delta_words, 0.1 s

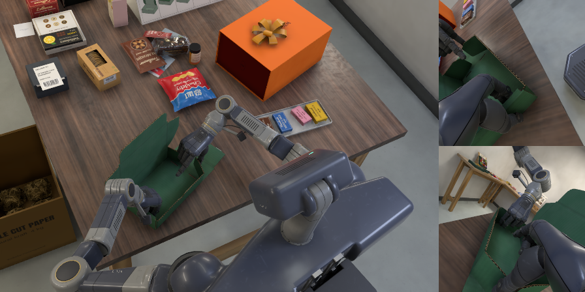R 40 1425 893, -27 91 -32, -61 -42 -67, 70, tips 16 -13 123, 16 101 125, 6 44 74, -10 40 66, -21 39 60. L -86 1476 736, -15 98 -10, -77 -18 -62, 3, tips 18 -30 125, 24 -49 123, 6 -46 124, -10 -43 56, -22 -42 51. Base. Camera 1496, 8 82 57, 100 -10 0

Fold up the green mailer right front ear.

R left 27 up 1 near 17 tipaway 0 close 1t499500500i500504498m500500500r500501499l500500500 L right 1 down 9 near 2 tipnear 1 close 3t504453475i496515492m497519487r500500500l500501501
